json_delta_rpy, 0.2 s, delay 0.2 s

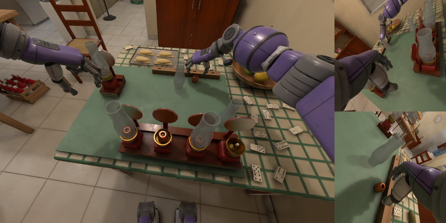R 708 -156 71, 25 -7 -97, 27 96 0, 67, tips 15 6 125, 24 88 126, 6 88 126, -10 40 66. L 440 242 223, 0 0 -100, -57 82 0, 51, tips 15 -14 124, 23 -79 125, 7 -79 125, -10 -40 66. Base. Head 0 56. Camera 175 0 479, 57 0 -83, 0 -100 0

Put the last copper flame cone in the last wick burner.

{"right": {"position": {"x": -0.5, "y": 0.5, "z": -0.1}, "grip": 0.70}}
